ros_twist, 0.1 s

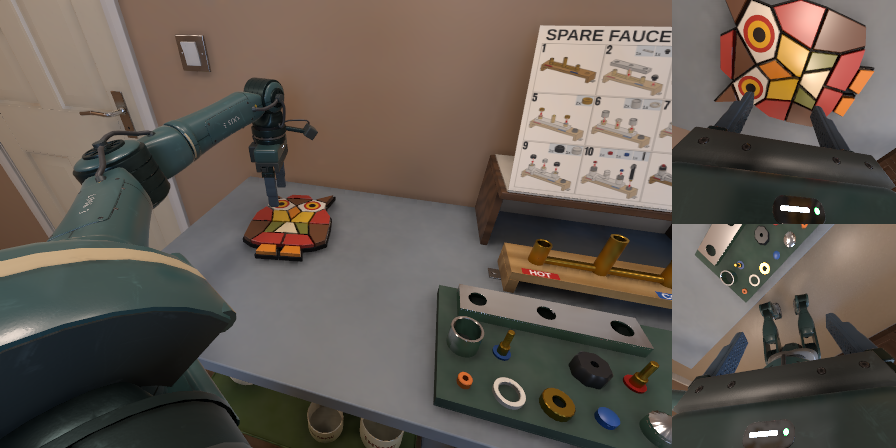R 349 -46 352, 0 0 -100, 0 -100 0, 110. L 445 606 94, 1 -1 -100, -73 -68 0, 80. Base. Head 45 34. Camera 92 63 437, 58 58 -57, 71 -71 0

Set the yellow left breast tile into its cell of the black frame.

right_twist: {linear: {x: 0.000, y: 0.000, z: 0.000}, angular: {x: 0.00, y: 0.00, z: 0.00}}
right_gripper: {position: 0.110}
left_twist: {linear: {x: -0.017, y: -0.021, z: 0.257}, angular: {x: -0.07, y: 0.05, z: 0.38}}
left_gripper: {position: 0.095}
cmd_vel: {linear: {x: 0.000, y: 0.000}, angular: {z: 0.00}}
head: {pan: 0.00, tilt: 0.00}
